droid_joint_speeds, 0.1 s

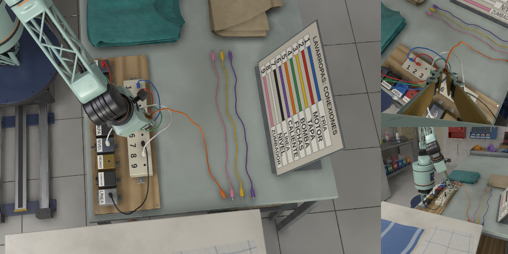R joints 55 42 86 26 55 -93, 629 -642 129, 30 20 -93, 40 -91 -7, 11. Torso joints 13. Base. Camera 645 -1233 1686, 7 33 -94, 99 -11 4

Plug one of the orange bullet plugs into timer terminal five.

[0.04, -0.01, 0.17, 0.05, -0.13, -0.12, 1.00, 0.000, 0.000, 0.000, 0.00]
